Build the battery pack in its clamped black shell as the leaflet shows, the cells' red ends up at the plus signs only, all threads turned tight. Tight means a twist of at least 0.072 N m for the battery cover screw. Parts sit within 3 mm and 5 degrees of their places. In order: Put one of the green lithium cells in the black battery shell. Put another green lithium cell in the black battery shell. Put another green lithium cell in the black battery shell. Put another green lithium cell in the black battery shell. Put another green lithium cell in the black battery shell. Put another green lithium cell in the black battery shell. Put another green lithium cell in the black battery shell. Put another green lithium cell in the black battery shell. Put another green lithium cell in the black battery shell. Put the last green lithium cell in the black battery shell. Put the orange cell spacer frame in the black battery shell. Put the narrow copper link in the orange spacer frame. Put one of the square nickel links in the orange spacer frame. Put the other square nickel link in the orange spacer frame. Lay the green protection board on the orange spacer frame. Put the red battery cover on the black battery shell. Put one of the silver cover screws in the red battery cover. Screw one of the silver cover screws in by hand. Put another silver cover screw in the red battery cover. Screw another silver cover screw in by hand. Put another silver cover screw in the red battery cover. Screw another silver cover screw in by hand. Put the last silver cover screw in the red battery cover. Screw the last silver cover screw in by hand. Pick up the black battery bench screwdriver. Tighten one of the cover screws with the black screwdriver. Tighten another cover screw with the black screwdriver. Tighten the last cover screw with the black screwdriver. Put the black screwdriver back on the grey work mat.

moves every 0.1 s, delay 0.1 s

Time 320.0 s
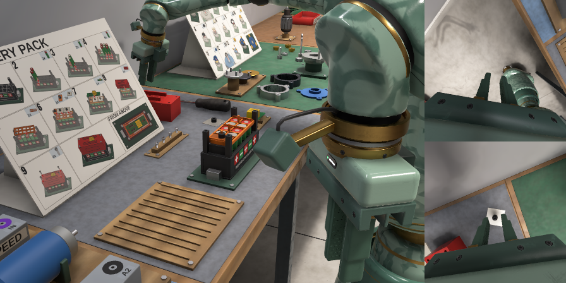C525 R448611588479597515555500583026e530542582 L530578341500600500480500598022e598542328

hold
R500507499
R500513497
R500516497
R500514498
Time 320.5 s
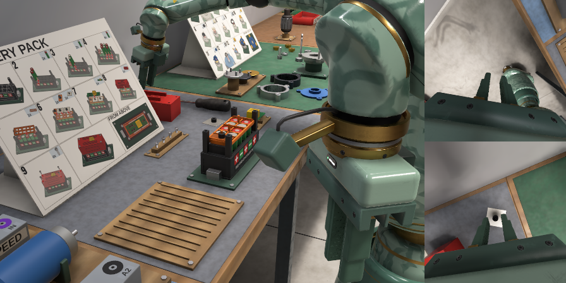C525 R447615587479597514555500583026e530543581 L530578341500600500480500598022e598542328

R501509500
R501504500
hold
hold
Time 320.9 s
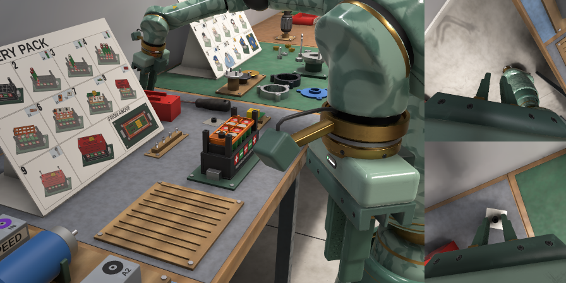C525 R448618587479597514555500583026e529546581 L530578341500600500480500598022e598542328

R500499500500500500483
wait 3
R500499500500500500496
hold
hold
